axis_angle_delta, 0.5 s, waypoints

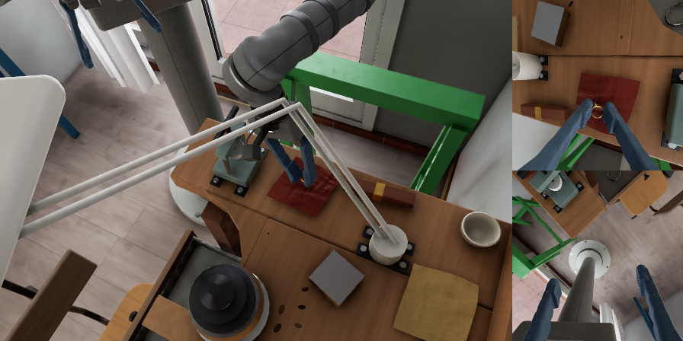R 327 -94 241, 0 0 -100, 20 -98 0, 124. L 618 133 39, 36 15 -92, -74 -55 -39, 18. Camera 952 -9 731, -48 8 -87, 36 93 -11

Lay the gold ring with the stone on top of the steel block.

right position: 0.0 0.0 0.0
left position: 4.9 -1.9 0.7; rotation: -0.13 -0.43 0.89 37.4; gripper: 1.3
